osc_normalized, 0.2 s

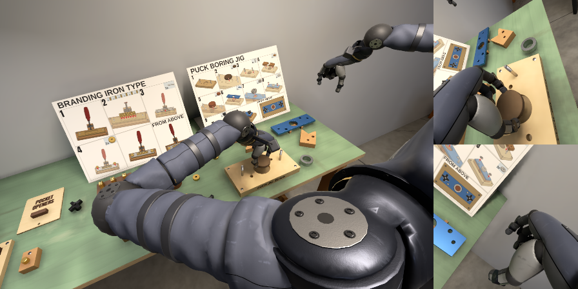R 537 -401 1032, 0 0 -100, 100 4 0, 47, tips 15 5 124, 15 89 126, 6 44 74, -10 40 66, -22 39 60. L 419 16 943, -1 0 -100, -28 96 1, 32, tips 15 -16 124, 15 -80 125, 6 -45 62, -10 -42 56, -22 -42 51. Base. Camera 45 340 1454, 68 -30 -67, -48 -88 -9

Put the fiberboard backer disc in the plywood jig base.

[0.000, 0.000, 0.000, 0.000, 0.000, 0.000, 0.03, 0.000, 0.000, 0.000, 0.000, 0.000, 0.000, 0.000, 0.000, 0.000, 0.000, 0.000, 0.000, 0.000, 0.000, 0.000, -0.002, -0.017, -0.078, -0.001, -0.005, -0.028, 0.66, 0.000, 0.000, 0.000, 0.000, 0.000, 0.000, 0.000, 0.000, 0.000, 0.000, 0.000, 0.000, 0.000, 0.000, 0.000, 0.000, 0.000, 0.000]
